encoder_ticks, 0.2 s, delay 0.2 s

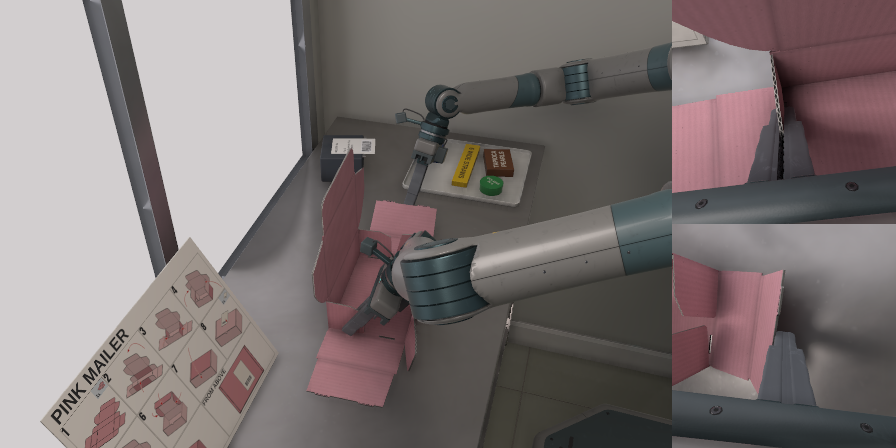R joints 48 41 -56 87 77 -68 31, 665 -207 48, 17 46 -87, 7 -89 -46, 0. L joints 82 32 -122 102 35 -58 103, 673 187 19, 54 4 -84, 7 -100 0, 2. Torso joints 780. Base. Camera 313 1112 1051, 30 -73 -61, -93 -35 -4
2590,2515,1416,3042,2918,1279,2403,0,2985,2409,659,3212,2442,1385,3220,2,780,0,0,2048

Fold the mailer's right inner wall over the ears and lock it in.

2536,2488,1468,2981,3035,1340,2305,0,2975,2399,655,3181,2464,1410,3204,0,779,0,0,2048
